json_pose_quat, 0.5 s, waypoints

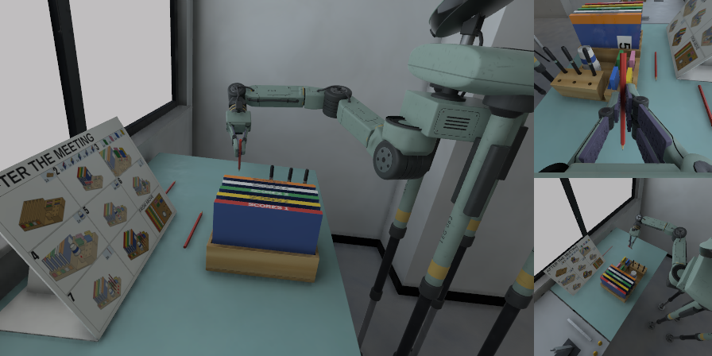R 685 -138 926, -18 82 -54, 98 18 -6, 7. Base. Camera 585 822 1269, 0 -91 -41, -99 -5 10
{"arm": {"position": [0.685, -0.138, 0.926], "rotation": [0.384, -0.576, -0.663, -0.285], "gripper": 0.007}, "base": [0.000, 0.000, 0.000]}

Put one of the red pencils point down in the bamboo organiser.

{"arm": {"position": [0.592, -0.081, 0.972], "rotation": [0.532, -0.462, -0.585, -0.402], "gripper": 0.000}}
